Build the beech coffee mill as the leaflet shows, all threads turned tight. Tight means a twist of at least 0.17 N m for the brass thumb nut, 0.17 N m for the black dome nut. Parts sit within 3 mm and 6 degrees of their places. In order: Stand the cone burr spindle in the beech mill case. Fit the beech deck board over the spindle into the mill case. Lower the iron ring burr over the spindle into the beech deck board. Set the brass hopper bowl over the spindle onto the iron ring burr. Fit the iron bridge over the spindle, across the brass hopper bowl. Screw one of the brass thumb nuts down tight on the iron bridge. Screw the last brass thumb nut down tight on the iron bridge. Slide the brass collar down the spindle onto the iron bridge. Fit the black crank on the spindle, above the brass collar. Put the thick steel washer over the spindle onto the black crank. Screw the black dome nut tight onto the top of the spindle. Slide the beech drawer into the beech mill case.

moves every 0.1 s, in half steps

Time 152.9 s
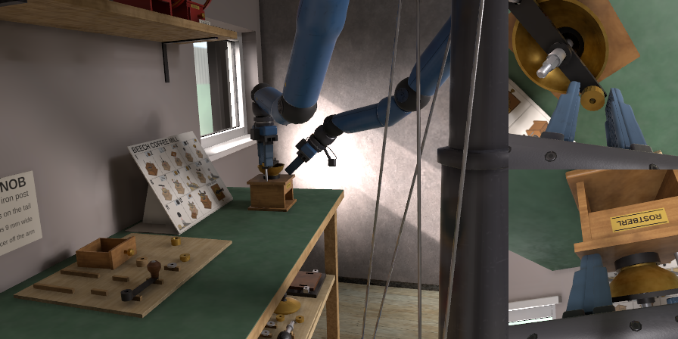C510 R524576649432569524467500406000e608511573 L504565626499600500551501414031e525513549

L498500501502394499500
L500500500502392499500
L500500500500392500500
L500500500500400500500
L498500501500438500500
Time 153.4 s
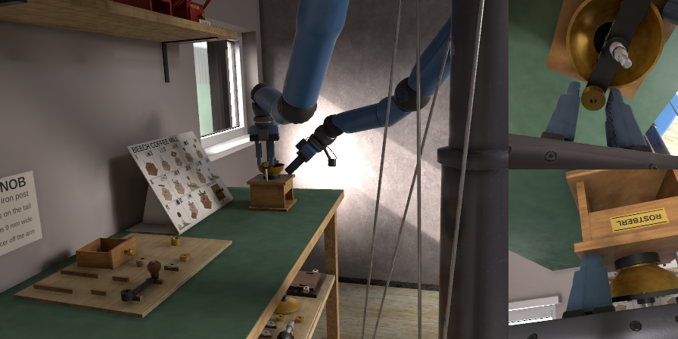C510 R524576649432569524467500406000e608511573 L504565626499600500600501492031e525513549

L500500500500478500500
hold
L500500500500500500469
hold
hold
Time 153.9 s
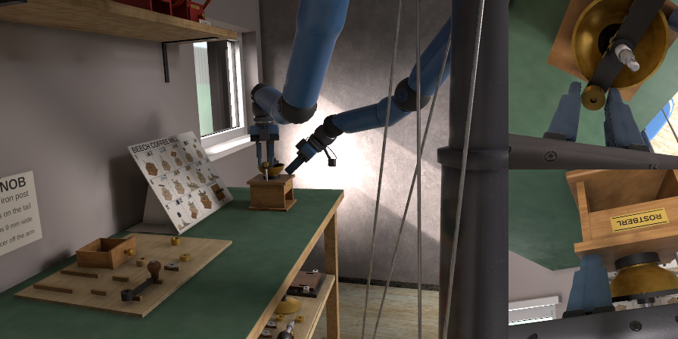C510 R524576649432569524467500406000e608511573 L504565626499600500600501497024e525513549

hold
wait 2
L498502501500508500500
L498502501500546500500
L498502501500586500500
L500502503500604500500
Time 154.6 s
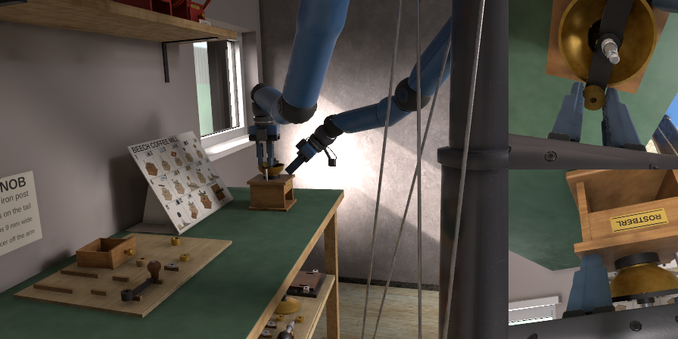C510 R524576649432569524467500406000e608511573 L504565626499600501593501463024e525513549

L501502502498608501500
L501502502498608501500
L500502500498608501500
L500502500498608501500
L500502500498608501500
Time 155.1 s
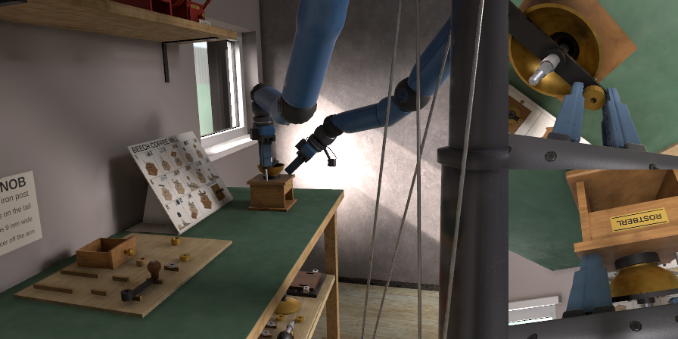C510 R524576649432569524467500406000e608511573 L504565626499600501517501401024e525513549

L500502500498608501500
L500502500498608501500
L502502499498608501500
L502502499497608500500
L502502499497608500500
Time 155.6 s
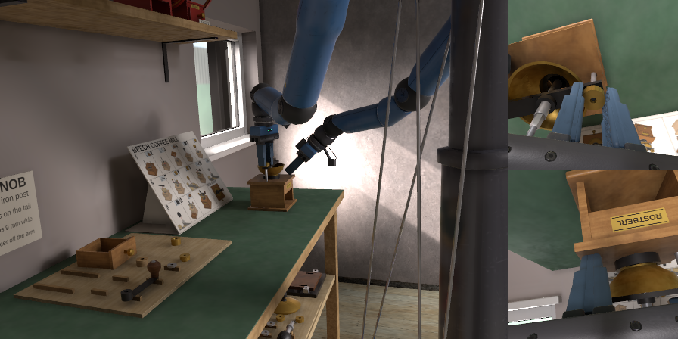C510 R524576649432569524467500406000e608511573 L504565627500600501424501435024e525513549

L502502499498608501500
L502502499498608501500
L499502498497608503500
L499502498497608503500
L499502498498608501500
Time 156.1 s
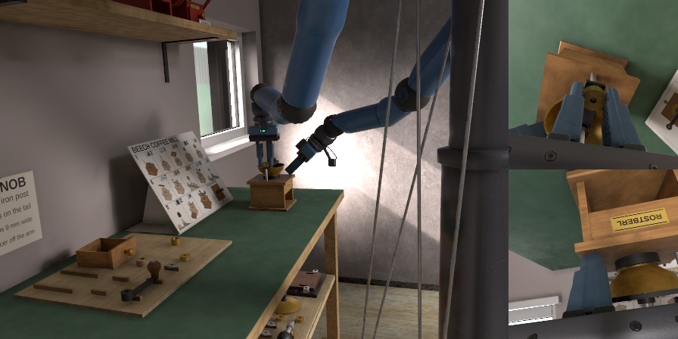C510 R524576649432569524467500406000e608511573 L505565627500600501405500532024e525512549

L499502498498608501500
L499502498500608503500
L499502498500608503500
L499502498498608501500
L499502498498608501500
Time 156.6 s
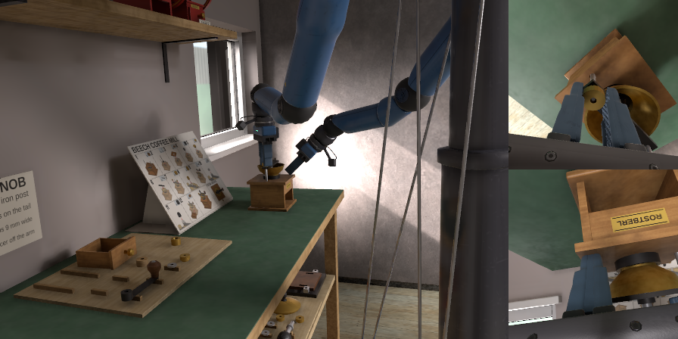C510 R524576649432569524467500406000e608511573 L505565626500600501478500598024e525513549

L497502500498608501500
L497502500498608501500
L497502500498608501500
L498502501498608501500
L498502501498600501500
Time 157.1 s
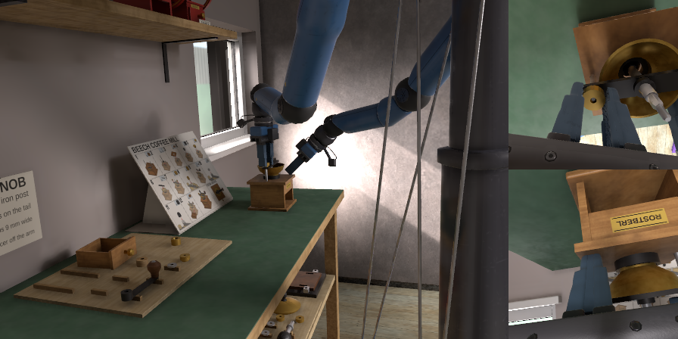C510 R524576649432569524467500406000e608511573 L505565626500600500572500569024e525512549

L498500501500562503500
L498500501501522502500
hold
hold
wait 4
L498500504500500500500
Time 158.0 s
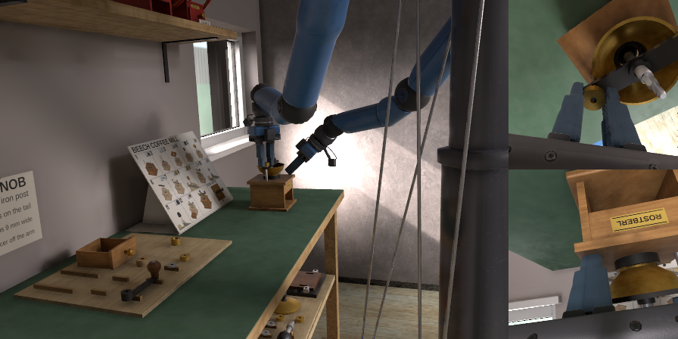C510 R524576649432569524467500406000e608511573 L505565626500600501589500547024e525513549

hold
hold
hold
L497500503500500500510
L497500503500500500507
hold
